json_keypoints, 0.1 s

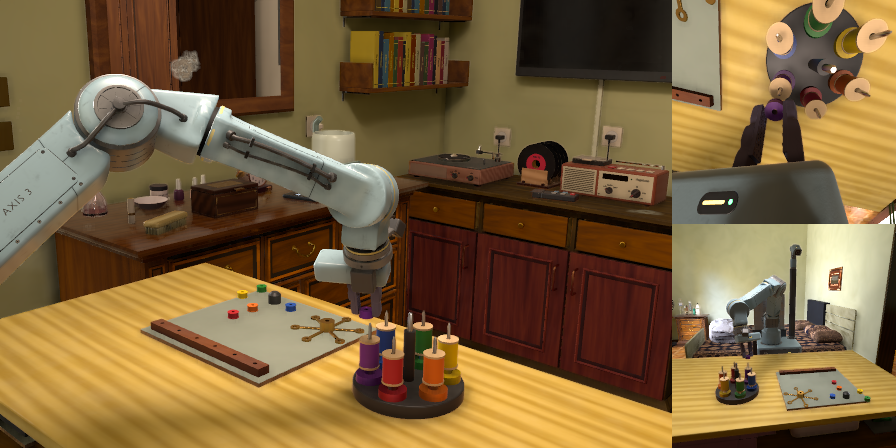R 694 -161 144, 30 14 -94, 44 -90 1, 20. Base. Camera -86 -806 527, 71 66 -25, 68 -73 1
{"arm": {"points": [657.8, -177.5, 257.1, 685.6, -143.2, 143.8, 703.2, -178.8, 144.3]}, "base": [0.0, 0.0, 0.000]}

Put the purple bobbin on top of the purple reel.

{"arm": {"points": [660.5, -177.4, 255.1, 689.0, -144.3, 141.9, 704.9, -176.6, 142.2]}}
